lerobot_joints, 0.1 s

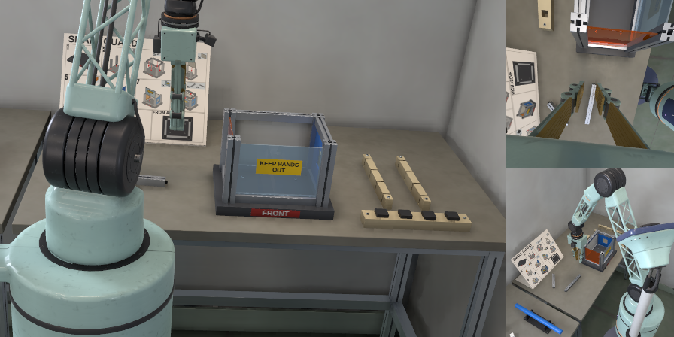R joints 14 24 127 -3 28 82, 583 -146 180, 0 -2 -100, -100 6 0, 30. Torso joints 161. Base. Camera -1125 -116 888, 89 -12 -44, -9 -99 9
{"j1.pos": 14.0, "j2.pos": 24.5, "j3.pos": 127.4, "j4.pos": -2.9, "j5.pos": 28.1, "j6.pos": 81.7, "grip.pos": 17, "t1.pos": 160.7, "forward.pos": 0.0, "left.pos": 0.0, "turn_left.pos": 0.0}

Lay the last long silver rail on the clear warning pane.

{"j1.pos": 10.4, "j2.pos": 26.5, "j3.pos": 129.9, "j4.pos": -0.7, "j5.pos": 23.8, "j6.pos": 83.9, "grip.pos": 17, "t1.pos": 160.7, "forward.pos": 0.0, "left.pos": 0.2, "turn_left.pos": 0.0}
